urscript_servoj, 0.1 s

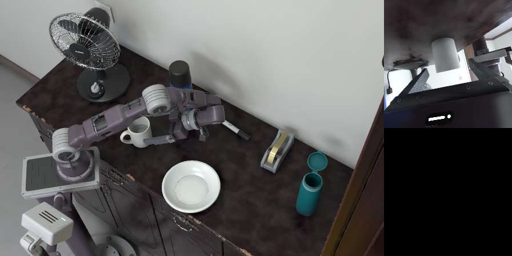R joints -1 61 17 75 18 102 -150, 376 114 91, -86 28 -42, -31 -95 0, 110. Camera 454 -939 1556, 3 57 -82, 99 -15 -6
servoj([-0.0191, 1.0618, 0.2967, 1.3056, 0.3100, 1.7868, -2.6151])
rq_move(0)

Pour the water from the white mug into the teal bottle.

servoj([-0.0160, 1.0653, 0.3279, 1.4367, 0.2978, 1.6467, -2.6282])
